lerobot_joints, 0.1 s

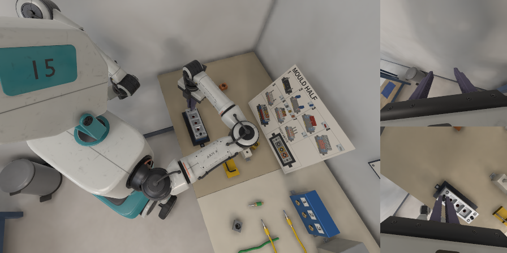R joints 94 32 -86 101 -86 95 79, 448 -118 986, 0 1 -100, -17 -99 0, 11. L joints 142 9 -122 128 -53 95 162, 274 227 1066, 1 73 -69, 96 -21 -20, 67. Torso joints 371. Base. Camera 34 -355 1780, 36 21 -91, 52 -85 1
{"right_j1.pos": 93.6, "right_j2.pos": 32.4, "right_j3.pos": -85.6, "right_j4.pos": 100.9, "right_j5.pos": -85.5, "right_j6.pos": 95.5, "right_j7.pos": 78.7, "right_grip.pos": 8, "left_j1.pos": 141.9, "left_j2.pos": 9.1, "left_j3.pos": -122.4, "left_j4.pos": 128.2, "left_j5.pos": -53.2, "left_j6.pos": 95.5, "left_j7.pos": 161.7, "left_grip.pos": 52, "t1.pos": 370.6, "forward.pos": 0.0, "left.pos": 0.0, "turn_left.pos": 0.0}

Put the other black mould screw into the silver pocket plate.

{"right_j1.pos": 93.5, "right_j2.pos": 32.3, "right_j3.pos": -85.6, "right_j4.pos": 100.8, "right_j5.pos": -85.6, "right_j6.pos": 95.4, "right_j7.pos": 78.8, "right_grip.pos": 0, "left_j1.pos": 141.9, "left_j2.pos": 9.2, "left_j3.pos": -122.4, "left_j4.pos": 128.2, "left_j5.pos": -53.2, "left_j6.pos": 95.5, "left_j7.pos": 161.7, "left_grip.pos": 52, "t1.pos": 370.6, "forward.pos": 0.0, "left.pos": 0.0, "turn_left.pos": 0.0}
